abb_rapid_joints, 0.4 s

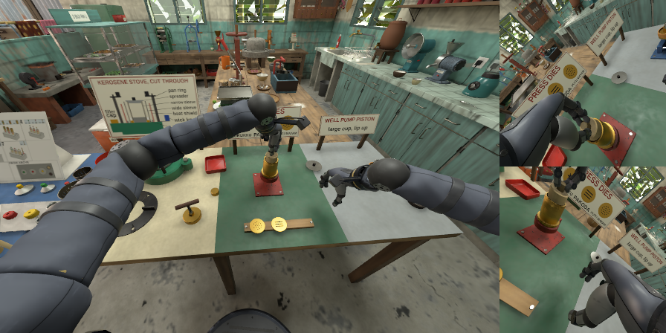R joints 78 67 -85 121 55 -62 51, 510 -243 112, 0 0 -100, 98 20 0, 64, tips 15 7 124, 24 86 125, 6 86 125, -10 40 66, -21 39 59. L joints 85 13 -74 85 54 -80 52, 616 -42 207, 1 -1 -100, -96 29 -2, 9, tips 15 -35 124, 24 -57 124, 5 -60 125, -10 -43 56, -22 -42 51. Torso joints 632. Base. Camera 133 6 569, 73 5 -68, 7 -100 0
T_ROB_R: MoveAbsJ [78.2,66.6,-84.9,121.5,55.1,-61.9,51.3], vmax, fine, tool0;
T_ROB_R: g_MoveTo 63.9;
T_ROB_R: Set_thumb [14.8,7.4,124.3];
T_ROB_R: Set_index [23.8,86.3,125.4];
T_ROB_R: Set_middle [6.3,86.3,125.4];
T_ROB_R: Set_ring [-10.0,40.3,65.8];
T_ROB_R: Set_little [-21.4,38.8,59.3];
T_ROB_L: MoveAbsJ [84.5,13.2,-74.0,84.5,53.6,-79.9,51.7], vmax, fine, tool0;
T_ROB_L: g_MoveTo 8.7;
T_ROB_L: Set_thumb [15.3,-34.6,123.8];
T_ROB_L: Set_index [23.8,-57.2,124.4];
T_ROB_L: Set_middle [5.2,-59.6,124.9];
T_ROB_L: Set_ring [-9.8,-42.6,55.7];
T_ROB_L: Set_little [-22.1,-42.0,50.9];
Set_torso [632.0];
Set_base [0.0,0.0,0.0];

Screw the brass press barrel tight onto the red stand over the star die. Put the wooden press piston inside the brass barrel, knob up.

T_ROB_R: g_MoveTo 64.0;
T_ROB_R: Set_thumb [14.7,7.4,124.3];
T_ROB_R: Set_index [23.9,86.2,125.4];
T_ROB_R: Set_ring [-10.0,40.4,65.9];
T_ROB_R: Set_little [-20.8,39.0,59.2];
T_ROB_L: MoveAbsJ [81.8,13.5,-75.2,85.0,51.2,-78.0,52.5], vmax, fine, tool0;
T_ROB_L: g_MoveTo 0.0;
T_ROB_L: Set_thumb [15.4,-48.0,119.5];
T_ROB_L: Set_index [22.9,-53.4,123.5];
T_ROB_L: Set_middle [5.2,-49.6,120.5];
T_ROB_L: Set_ring [-10.7,-42.3,55.9];
T_ROB_L: Set_little [-21.6,-41.3,51.5];
